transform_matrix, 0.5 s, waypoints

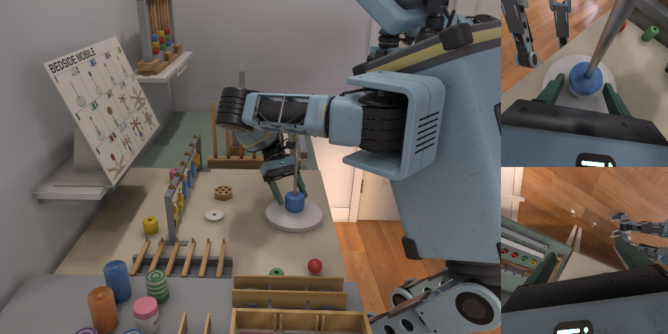R 404 -297 323, 0 0 -100, -100 3 0, 110. L 369 165 62, -73 16 -66, 22 98 0, 72. Base. Camera -339 911 653, 69 -58 -43, -64 -77 -1
right matrix: -0.031 -1.000 0.004 0.404 -1.000 0.031 0.000 -0.297 0.000 -0.004 -1.000 0.323; gripper: 0.110
left matrix: -0.647 0.216 -0.731 0.369 0.145 0.976 0.161 0.165 0.749 -0.002 -0.663 0.062; gripper: 0.072
base: 0.000 0.000 0.000

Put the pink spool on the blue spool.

right matrix: -0.031 -1.000 0.004 0.404 -1.000 0.031 0.000 -0.298 0.000 -0.004 -1.000 0.322
left matrix: -0.786 0.392 -0.477 0.486 0.342 0.920 0.193 0.219 0.514 -0.012 -0.857 0.160; gripper: 0.071
